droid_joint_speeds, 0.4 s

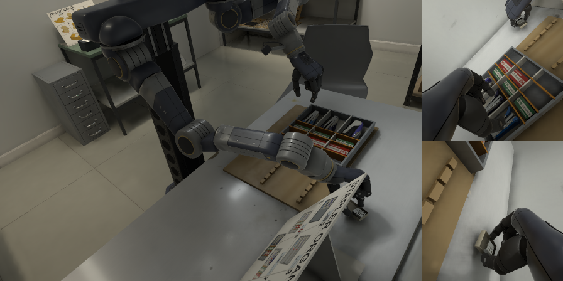R joints -2 52 -9 46 33 -58 -81, 717 -76 781, 48 -14 -86, 29 96 0, 16, tips 15 25 125, 15 68 126, 7 43 67, -10 41 59, -22 41 54. L joints 60 93 -95 124 57 -64 63, 440 170 893, 0 0 -100, -98 17 0, 26, tips 15 -19 124, 15 -75 125, 6 -44 74, -10 -41 66, -22 -39 59. Torso joints 492. Base. Camera 845 -585 1397, -62 50 -61, 71 69 -16

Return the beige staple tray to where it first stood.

[-0.01, -0.02, 0.01, -0.06, 0.02, 0.07, -0.05, 0.98, 0.000, 0.000, 0.000, 0.000, 0.000, 0.000, 0.000, 0.000, 0.000, 0.000, 0.000, 0.000, 0.000, 0.000, 0.000, 0.00, 0.00, 0.00, 0.00, 0.00, 0.00, 0.00, 0.73, 0.000, 0.000, 0.000, 0.000, 0.000, 0.000, 0.000, 0.000, 0.000, 0.000, 0.000, 0.000, 0.000, 0.000, 0.000, 0.000, 0.000, 0.000, 0.000]
